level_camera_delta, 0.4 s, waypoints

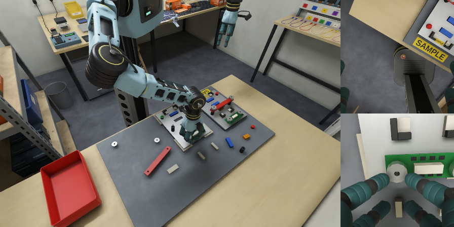R 91 636 426, 4 100 -7, 84 0 54, 16, tips 18 -16 131, 19 16 131, -19 16 131, -19 -16 131. L 283 402 878, 0 100 0, -42 0 -91, 112, tips 19 66 131, 19 -66 131, -19 -66 131, -19 66 131. Base. Camera 716, -1 75 66, 100 1 0

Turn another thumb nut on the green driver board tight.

R508500517500375500492t500504499i500495498m500494498r500506498 L500500500
